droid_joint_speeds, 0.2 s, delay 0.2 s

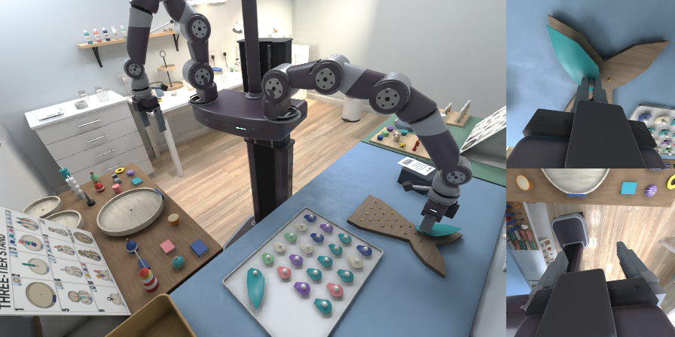R joints 27 -9 32 130 0 27 -27, 259 -288 1100, 0 0 -100, 0 -100 0, 94. L joints 92 76 15 50 0 40 -15, 43 702 851, 0 0 -100, 98 -22 0, 12. Torso joints 836. Base. Camera 753 564 1489, -65 -49 -58, -55 83 -8

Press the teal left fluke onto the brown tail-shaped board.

[-0.03, -0.01, 0.00, 0.01, -0.01, 0.00, 0.03, 0.00, 0.00, 0.16, -0.05, -0.13, 0.00, 0.03, 0.00, 1.00, 0.000, 0.000, 0.000, 0.00]
